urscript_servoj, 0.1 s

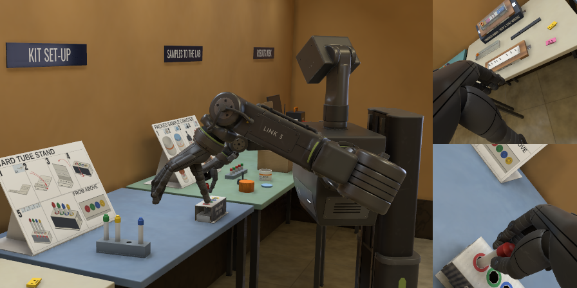R joints 97 120 -102 122 73 -50 20, 338 -514 110, 2 1 -100, 98 -22 2, 8, tips 12 27 104, 20 47 105, 5 48 105, -9 36 47, -18 35 42. L joints 134 80 -108 115 91 -77 28, 461 337 302, -1 1 -100, -99 15 1, 81, tips 12 10 103, 18 -89 104, 3 -90 105, -10 -90 102, -24 -88 86. Torso joints 665. Base. Camera 513 1496 605, -10 -98 -16, -99 10 2
servoj([1.6928, 2.0912, -1.7786, 2.1250, 1.2698, -0.8729, 0.3458]) # right
rq_move(231) # right
set_thumb([0.012, 0.027, 0.104]) # right
set_index([0.020, 0.047, 0.105]) # right
set_middle([0.005, 0.048, 0.105]) # right
set_ring([-0.009, 0.036, 0.047]) # right
set_little([-0.018, 0.035, 0.042]) # right
servoj([2.3372, 1.3902, -1.8858, 2.0109, 1.5906, -1.3485, 0.4813]) # left
rq_move(0) # left
set_thumb([0.012, 0.010, 0.103]) # left
set_index([0.018, -0.089, 0.104]) # left
set_middle([0.003, -0.090, 0.105]) # left
set_ring([-0.010, -0.090, 0.102]) # left
set_little([-0.024, -0.088, 0.086]) # left
set_torso([0.665])
set_base([0.000, 0.000, 0.0000])

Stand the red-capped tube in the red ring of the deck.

servoj([1.6933, 2.0897, -1.8340, 2.1240, 1.2221, -0.8279, 0.3673]) # right
rq_move(255) # right
set_thumb([0.013, 0.037, 0.102]) # right
set_index([0.018, 0.040, 0.103]) # right
set_middle([0.005, 0.045, 0.104]) # right
set_ring([-0.009, 0.036, 0.046]) # right
servoj([2.3360, 1.3913, -1.8868, 2.0122, 1.5891, -1.3470, 0.4817]) # left
set_index([0.018, -0.088, 0.105]) # left
set_ring([-0.010, -0.089, 0.102]) # left
set_little([-0.023, -0.088, 0.086]) # left
